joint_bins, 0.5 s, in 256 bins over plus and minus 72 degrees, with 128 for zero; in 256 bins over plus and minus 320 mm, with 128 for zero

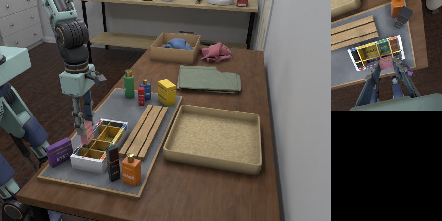R joints 1 36 -24 107 22 42 -34, 480 -160 911, 0 1 -100, -5 -100 -1, 42. Torso joints 383. Camera 866 -873 1420, -16 85 -51, 98 20 2

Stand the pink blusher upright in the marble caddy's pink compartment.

128 129 128 128 129 127 127 70 128
